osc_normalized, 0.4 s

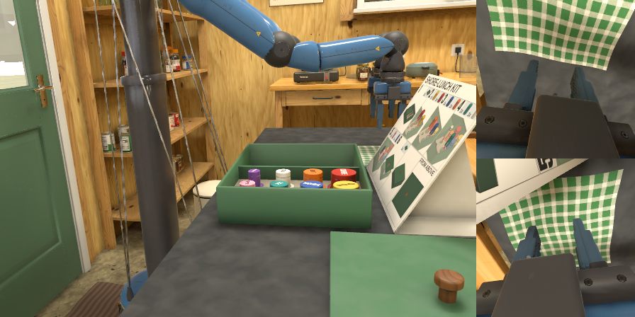R 668 -76 118, 0 0 -100, -100 0 0, 46. L 668 96 119, 0 0 -100, -100 0 0, 46. Base. Camera 475 -1290 357, -21 94 -27, 98 20 -5

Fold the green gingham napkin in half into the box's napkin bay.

[0.001, 0.006, -0.228, 0.000, 0.000, 0.000, 0.02, -0.002, -0.002, -0.229, 0.000, 0.000, 0.000, 0.02, 0.000, 0.000, 0.000]
